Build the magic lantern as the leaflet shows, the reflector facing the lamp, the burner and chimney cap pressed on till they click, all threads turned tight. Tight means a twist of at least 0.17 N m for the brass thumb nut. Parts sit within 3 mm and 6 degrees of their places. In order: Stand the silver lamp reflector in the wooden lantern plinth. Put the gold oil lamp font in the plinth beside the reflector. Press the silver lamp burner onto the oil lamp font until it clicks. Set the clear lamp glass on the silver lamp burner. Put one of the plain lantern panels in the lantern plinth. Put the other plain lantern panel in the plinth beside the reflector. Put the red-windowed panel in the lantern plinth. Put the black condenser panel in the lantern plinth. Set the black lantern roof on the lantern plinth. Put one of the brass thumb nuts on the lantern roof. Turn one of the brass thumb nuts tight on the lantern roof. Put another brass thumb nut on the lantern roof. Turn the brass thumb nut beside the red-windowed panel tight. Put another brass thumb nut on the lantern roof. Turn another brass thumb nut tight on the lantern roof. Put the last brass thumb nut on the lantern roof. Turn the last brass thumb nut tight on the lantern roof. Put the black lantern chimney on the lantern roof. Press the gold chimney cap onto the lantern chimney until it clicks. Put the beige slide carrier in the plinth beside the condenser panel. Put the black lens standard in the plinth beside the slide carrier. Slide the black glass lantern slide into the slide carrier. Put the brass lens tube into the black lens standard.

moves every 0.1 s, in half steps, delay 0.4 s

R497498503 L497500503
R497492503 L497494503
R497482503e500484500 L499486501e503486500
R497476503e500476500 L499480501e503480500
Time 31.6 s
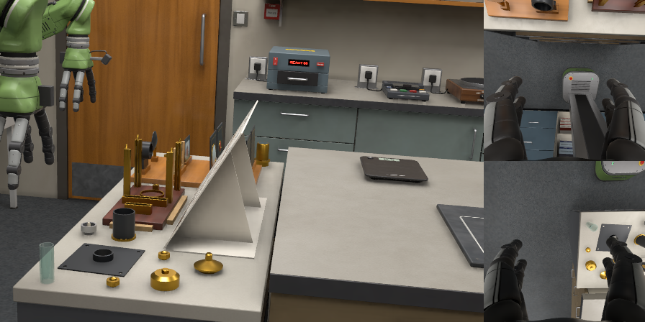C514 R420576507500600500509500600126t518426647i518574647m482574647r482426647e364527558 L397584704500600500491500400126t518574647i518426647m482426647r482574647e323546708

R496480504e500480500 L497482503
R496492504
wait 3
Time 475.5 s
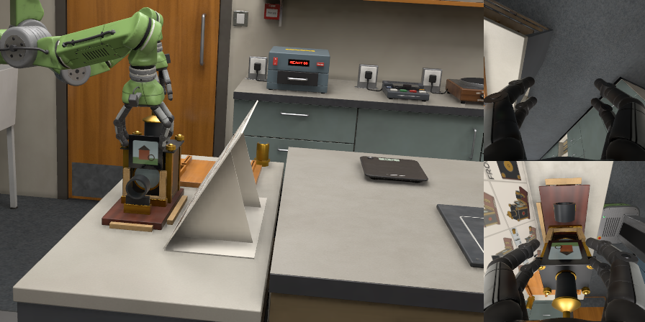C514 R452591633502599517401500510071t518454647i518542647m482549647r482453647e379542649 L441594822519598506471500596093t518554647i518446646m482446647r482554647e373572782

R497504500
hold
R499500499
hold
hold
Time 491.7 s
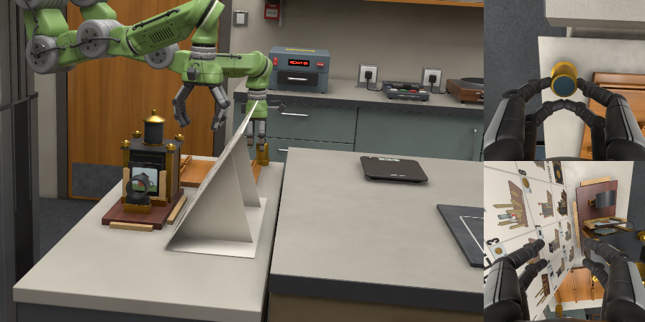C514 R485579637500600500403500523059t518462647i518537647m482538647r482462647e418537672 L522622767513599499491500400032t519523646i518475646m482495640r482505640e433562783

L465512504500500508500t500490497i500515495m500506497r500494497
L462516504503500537500t500501500i500500501m500500501r500500501
L462524504504500552500i500499500m500499500r500501500
L467528504506500559500i500501500m500500499
L476520504506500548500m500501499r500499499
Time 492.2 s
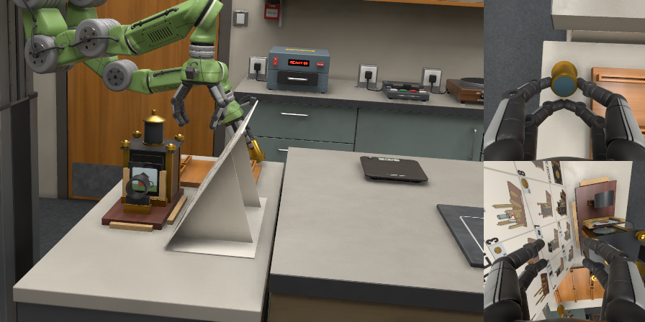C514 R484579637500600500403500523059t518462647i518537647m482538647r482462647e418537672 L513624767546589496491500400033t519524646i518475646m482495641r482505640e410575787

L482514504503500531500t500501500i500500499m500499500r500501500
L486510503501500516500t500507499i500494499m500488502r500512502
L492502503500500506500t500515499i500486499m500476504r500523504
Lt500513500i500486500m500475505r500525505
Lt500505500i500493500m500481503r500519503
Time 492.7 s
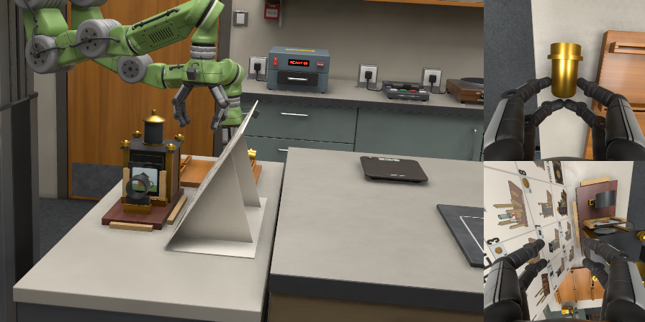C514 R485580637500600500403500523059t518462647i518537647m482538647r482462647e418537672 L504630768505600500491500400037t519526647i518473647m482493641r482507641e426566785

Li500500501
Li500502500m500495500r500505500
hold
Li500502500
hold
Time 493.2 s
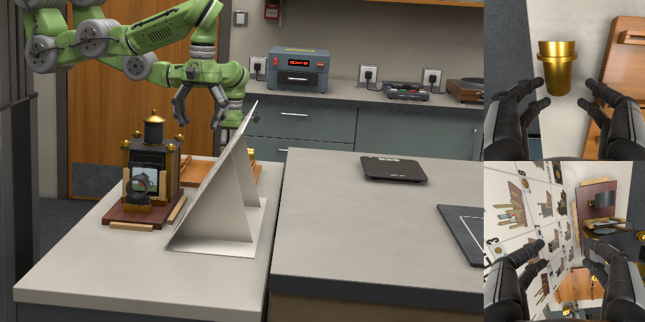C514 R484579637500600500403500523059t518462647i518537647m482538647r482462647e418537672 L502631768500600500491500400064t519539646i518460646m482466646r482534646e427565785

hold
hold
hold
hold
hold
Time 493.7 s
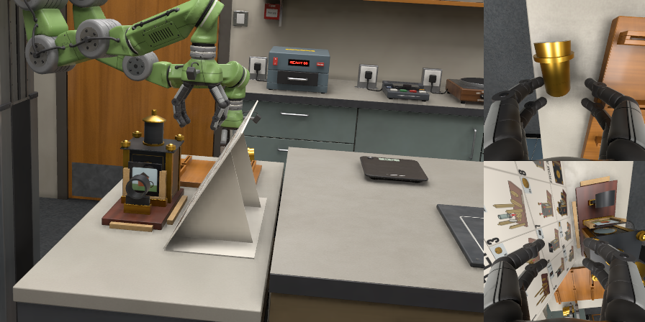C514 R484579637500600500403500523059t518462647i518537647m482538647r482462647e418537672 L502631768500600500491500400061t519539646i518461647m482463646r482537646e427565785

hold
L503494506500494492500
L510488510499486484500
L523486511499484484500
L534488511500488489500
L541492507499494493500
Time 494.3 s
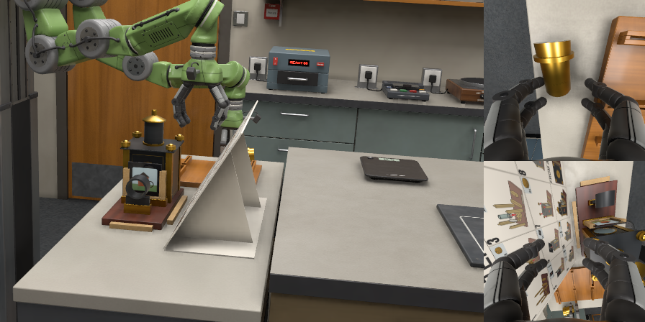C514 R484579637500600500403500523059t518462647i518537647m482538647r482462647e418537672 L503631769502600500493500400061t519539646i518462647m482463646r482537646e426566785

L541498504500498497500t500497501i500502500m500502501r500498501
L533502501t500497500i500505499m500504500r500496500
L520506503t500492499i500513498m500513498r500488498
L507504501t500499500i500501500m500501500r500499500
Lm500497501r500503501
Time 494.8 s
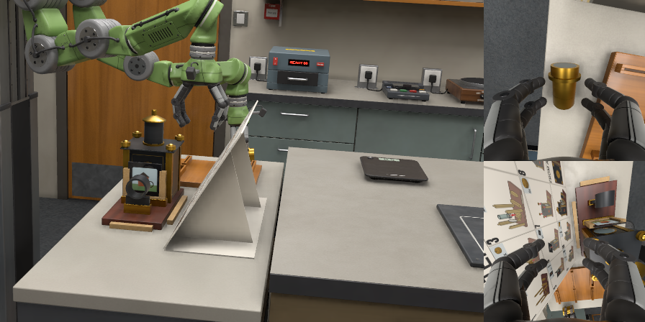C514 R484579637500600500403500523059t518462647i518537647m482538647r482462647e418537672 L513629771511599500502500400059t519538646i518462647m482463646r482537646e430564785

Lm500494501
Lt500497500i500503500m500503500r500497500
L499500501t500491500i500510500m500510500r500490500
Lt500488500i500512500m500512500r500488500
Li500507500m500507500r500493500
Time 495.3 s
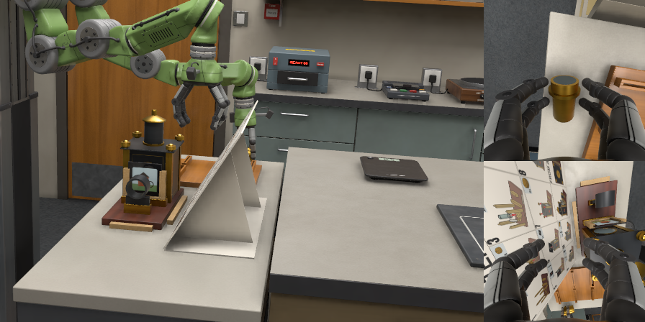C514 R484579637500600500403500523059t518462647i518537647m482538647r482462647e418537672 L516629771511599500502500400053t519535647i518466647m482466647r482534647e433563785

Lt500497498i500506498m500505498r500496498
Lt500491496i500516494m500514495r500487495
Lt500485494i500524491m500522491r500479492
Li500522492m500520493r500480493e500512500
Li500521493
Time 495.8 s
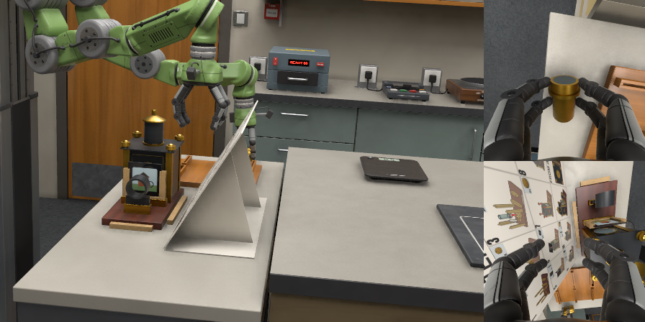C514 R484579637500600500403500523059t518462647i518537647m482538647r482462647e418537672 L516630771511599500502500400040t519528647i518472647m482473647r482526647e432563785

hold
hold
L499488501
Re504498499 L497476500e504500499
L494466489500506500500
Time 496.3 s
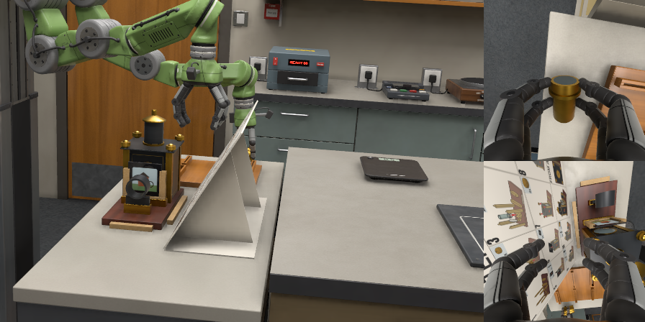C514 R484579637500600500403500523059t518462647i518537647m482538647r482462647e418537672 L516630771511599500502500400038t519528646i518474646m482475646r482525646e432564785

L492460472501512501500
L485448450503520503500
L478438432503530503500
L475432418504548504500
L472430412506566506500
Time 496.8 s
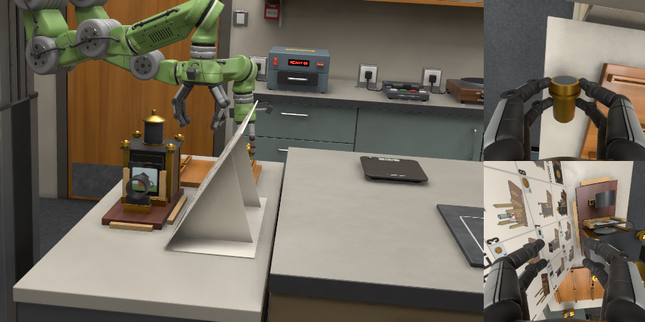C514 R484579637500600500403500523059t518462647i518537647m482538647r482462647e418537672 L515623768511599500498500400038t519528646i518474646m482475646r482525646e432563783

L471432414506576509500
L469438418506580509500
L466440418503580508500
L465438416503580508500
L465434414501572507500
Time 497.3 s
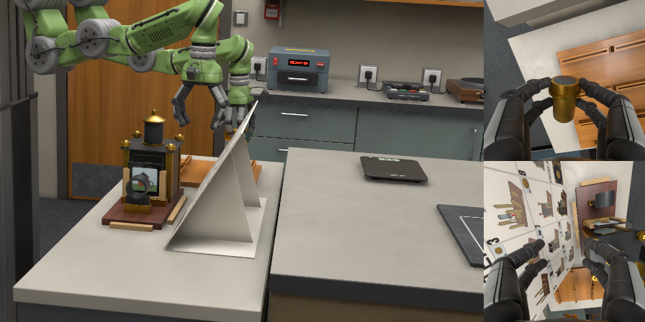C514 R484579637500600500403500523059t518462647i518537647m482538647r482462647e418537672 L508606746507600500450504414038t519528646i518474646m482475646r482525646e433555774

L465432414500558506500
L469438424500540506500
L476448442500526503500
L485464462499514501500
L490478479499506501500
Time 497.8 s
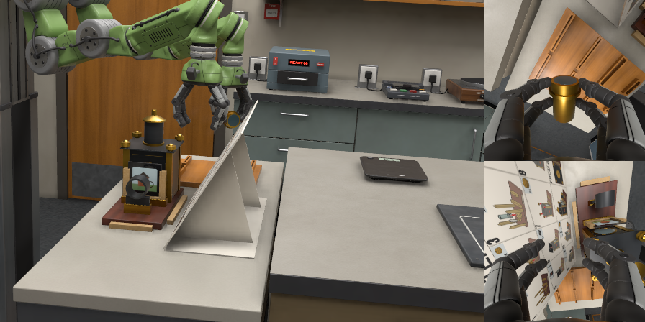C514 R484579637500600500403500523059t518462647i518537647m482538647r482462647e418537672 L499589722502600500406502466038t519528646i518474646m482475646r482525646e434544762

L494488491
hold
hold
hold
hold
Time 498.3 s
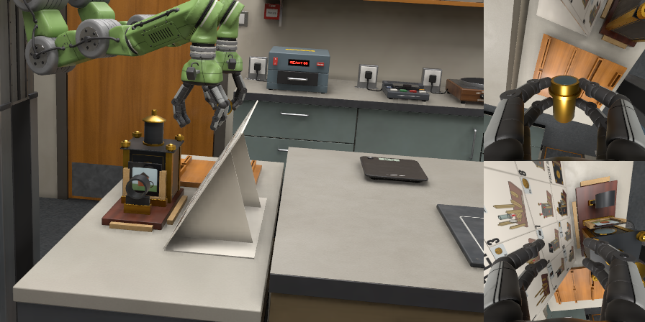C514 R484579637500600500403500523059t518462647i518537647m482538647r482462647e418537672 L496581711500600500402500479038t519528646i518474646m482475646r482525646e435536756

hold
L499498504
L497500506
hold
L497498503500502500500
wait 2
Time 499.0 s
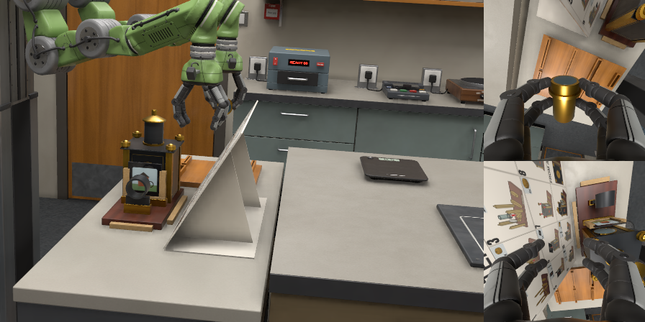C514 R484579637500600500403500523059t518462647i518537647m482538647r482462647e418537672 L496581712500600500402500478038t519528646i518474646m482475646r482525646e435536756

B500496500
B498488500
B497479500
B496471501
B495464501
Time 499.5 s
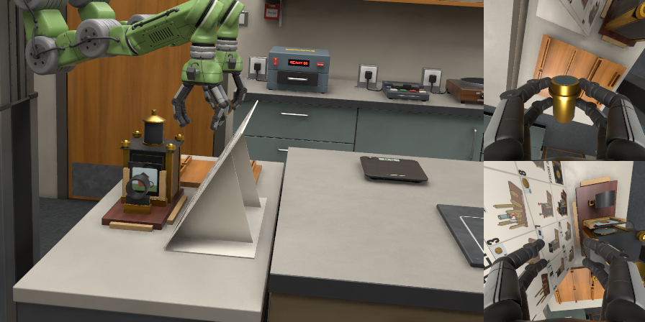C514 R484579637500600500403500523059t518462647i518537647m482538647r482462647e418537672 L496581711500600500402500479038t519528646i518474646m482475646r482525646e435536755

B493458500
B493452500
B492448501
B492446501
B492445501
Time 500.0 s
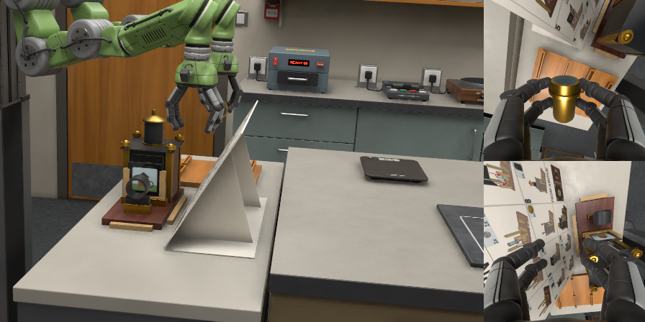C514 R480579620500600500403500523059t518462647i518537647m482538647r482462647e414537655 L492581695500600500402500479038t519528646i518474646m482475646r482525646e431536739

B492444501
B492445500
B492449500
B493453501
B494457501
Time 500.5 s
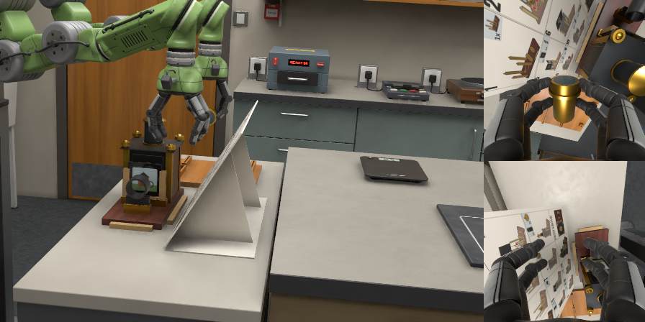C514 R474579591500600500403500523059t518462647i518537647m482538647r482462647e407537626 L485581666500600500402500479038t519528646i518474646m482475646r482525646e424536710

B495464500
B495471500
B496479500
B498487500
hold
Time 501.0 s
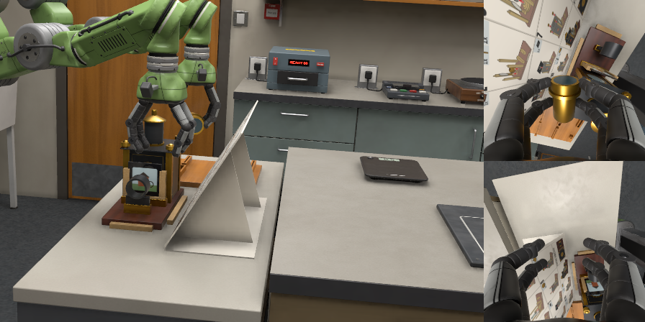C514 R468579566500600500403500523059t518462647i518537647m482538647r482462647e401537601 L479581641500600500402500479038t519528646i518474646m482475646r482525646e418536685

hold
hold
hold
hold
hold
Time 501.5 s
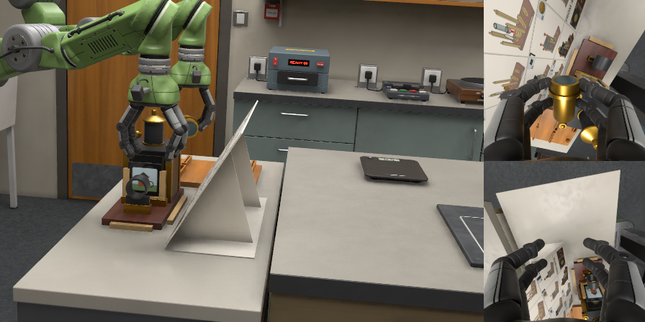C514 R466579560500600500403500523059t518462647i518537647m482538647r482462647e400537595 L478581635500600500402500479038t519528646i518474646m482475646r482525646e416536679

R497494500 L497492500
R499480504e504482499 L499480504e503482500
R499462507e504466499 L499462507m500518495e503466500
R497448506e504456499 L497450506e504454499
R496446504e504452499 L496448504e504450499
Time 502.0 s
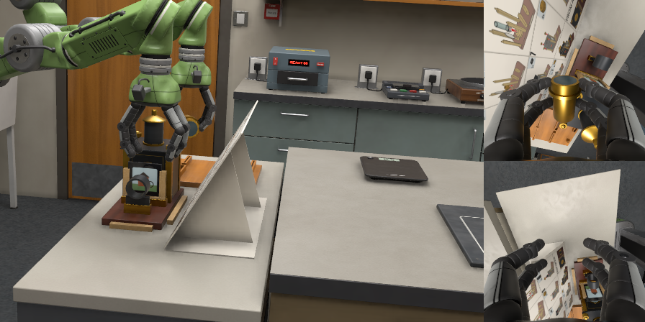C514 R466579560500600500403500523059t518462647i518537647m482538647r482462647e400536595 L478580635500600500402500479038t519528646i518474646m482475646r482525646e416536679

R496450501e504454499 L496450501e504452499
R497458500e504458499 L497456500e504456499
R499462501e504462499 L499462501e504460499
R500468503e504468499 L499468504e501466499
R499484504e503482500 Le500482500
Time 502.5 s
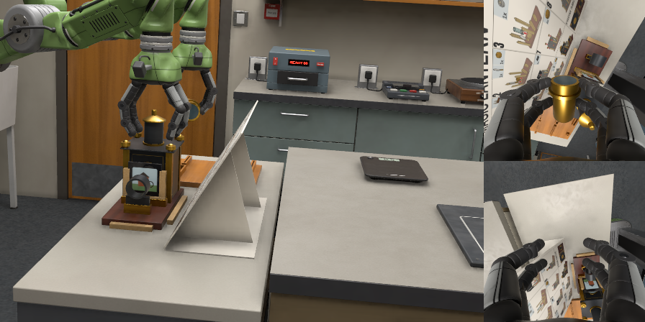C514 R466567561500600500403500523059t518462647i518537647m482538647r482462647e400525595 L478568635500600500402500478038t519527646i518474646m482475646r482525646e416524679

hold
L497498503
hold
hold
L490504499
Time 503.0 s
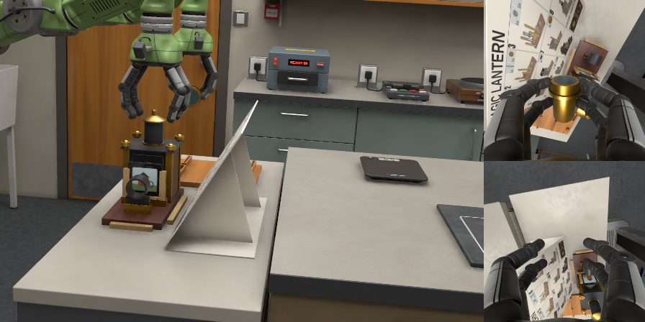C514 R466561561500600500403500523059t518462647i518537647m482538647r482462647e400518595 L478563635500600500402500478038t519527646i518474646m482475646r482525646e416518679

L483512491
L473528479
L462542465500502500500
L449552449500508500500
L439558433500512500500
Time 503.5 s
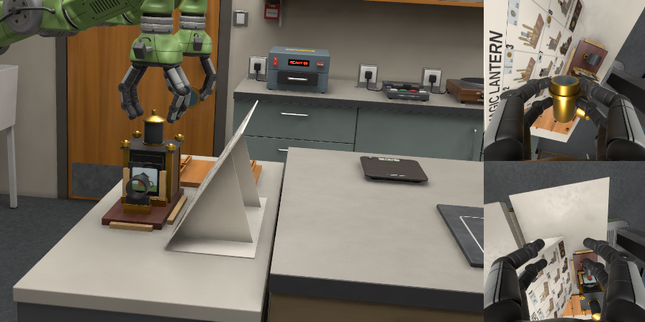C514 R466561560500600500403500523059t518462647i518537647m482538647r482462647e400518595 L476564634500600500402500478038t519527646i518474646m482475646r482525646e415519679

L432560426499518499500
L431562425499524499500
L437568431499526499500
L444580438500526500500
L456592453499520501500
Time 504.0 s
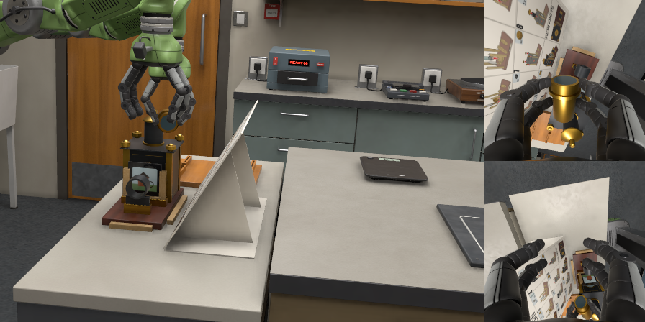C514 R466561560500600500403500523059t518462647i518537647m482538647r482462647e400518595 L463579618500600501401500488038t519527646i518474646m482475646r482525646e408527672

L469596469497514500500
L482588484497508497500
L490572493497504497500
L494550500
L497530503
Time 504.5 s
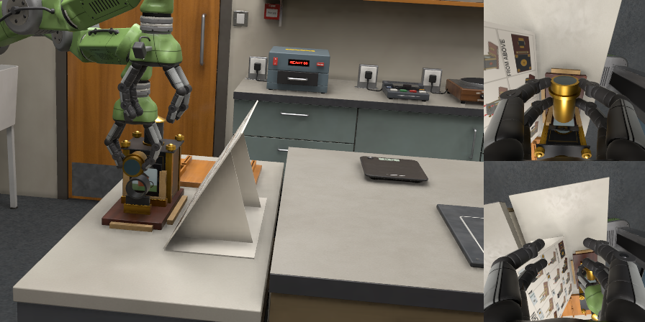C514 R466561560500600500403500523059t518462647i518537647m482538647r482462647e400518595 L449603603499600502400499508038t519527646i518474646m482475646r482525646e403535664

L500512503
hold
hold
hold
L497496506
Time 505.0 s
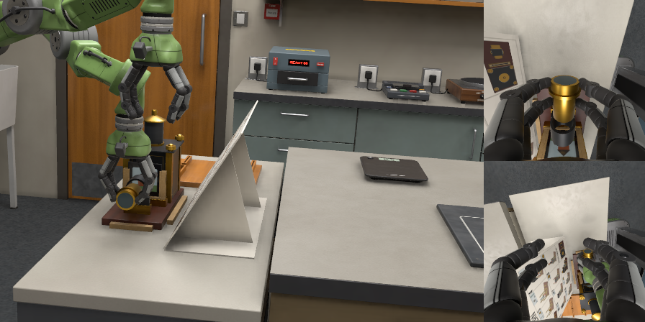C514 R466561561500600500403500523059t518462647i518537647m482538647r482462647e400518595 L448616601500600501400500510038t519527646i518474646m482475646r482525646e403538662

L499496507
L499496510503500500500
L500496511
L499496513503500500500i500522493m500519494r500481494
L500496514
L500496514
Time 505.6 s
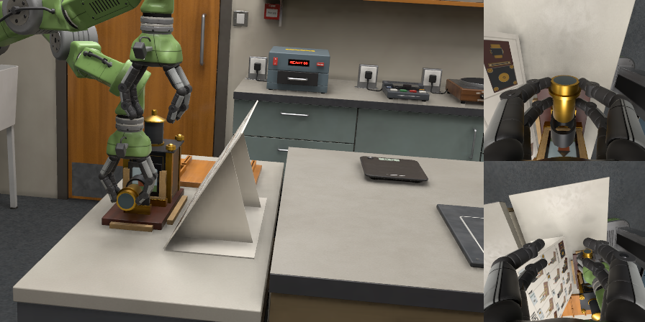C514 R466561561500600500403500523059t518462647i518537647m482538647r482462647e400518595 L448616602500600501400500509038t519527646i518474646m482475646r482525646e403538663

L497498514
Re503498497 L497496514e500510506
L497498514e500510508
Re503498497 L499498513e500508506
L499496513
